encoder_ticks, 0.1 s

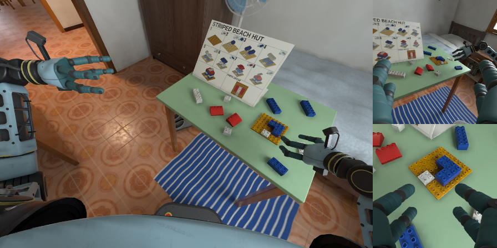R joints -36 27 35 141 53 -64 80, 406 -349 810, 75 16 -65, 21 -98 0, 52, tips 19 -34 131, 19 34 131, -19 34 131, -19 -34 131. L joints 11 42 27 107 -58 90 -126, 431 281 1030, 29 -95 -13, -93 -31 21, 112, tips 19 66 131, 19 -66 131, -19 -66 131, -19 66 131. Torso joints 570. Base. Camera 124 9 1260, 58 7 -81, 12 -99 0
1643,2359,2442,3649,2646,1322,2954,52,19,-34,131,19,34,131,-19,34,131,-19,-34,131,2173,2530,2356,3264,1387,3068,615,112,19,66,131,19,-66,131,-19,-66,131,-19,66,131,570,0,0,2048

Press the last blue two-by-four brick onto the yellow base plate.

1564,2359,2523,3636,2841,1325,2759,52,19,-34,131,19,34,131,-19,34,131,-19,-34,131,2174,2531,2356,3264,1386,3067,615,112,19,66,131,19,-66,131,-19,-66,131,-19,66,131,570,0,0,2048
